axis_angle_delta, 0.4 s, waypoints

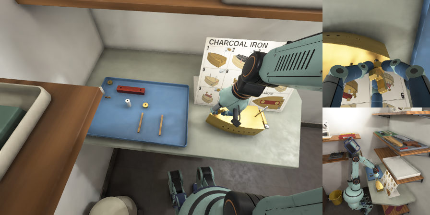R 299 -65 109, 13 2 -99, 72 68 10, 16, tips 0 -13 145, 15 10 146, -14 10 146. Base. Head -7 59. Camera 48 202 597, 51 -6 -86, -11 -99 0

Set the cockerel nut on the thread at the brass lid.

position: 0.0 -0.1 -1.0; gripper: 0.2; thumb: 0.0 0.6 -0.3; index: -1.7 -0.7 -0.9; middle: 1.7 -0.4 -0.8
base: 0.0 0.0 0.0
